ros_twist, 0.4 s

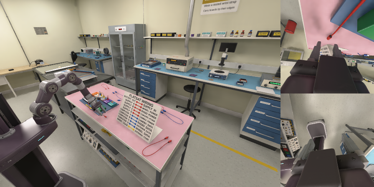R 309 -273 217, 0 0 -100, 0 -100 0, 94. L 278 546 52, 70 -8 -71, 10 100 -1, 42. Base. Camera 978 -208 773, -32 82 -47, 94 34 -3

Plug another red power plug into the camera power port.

right_twist: {linear: {x: 0.000, y: 0.000, z: 0.000}, angular: {x: 0.00, y: 0.00, z: 0.00}}
right_gripper: {position: 0.094}
left_twist: {linear: {x: 0.000, y: 0.000, z: 0.001}, angular: {x: 0.01, y: 0.00, z: -0.04}}
left_gripper: {position: 0.024}
cmd_vel: {linear: {x: 0.000, y: 0.000}, angular: {z: 0.000}}
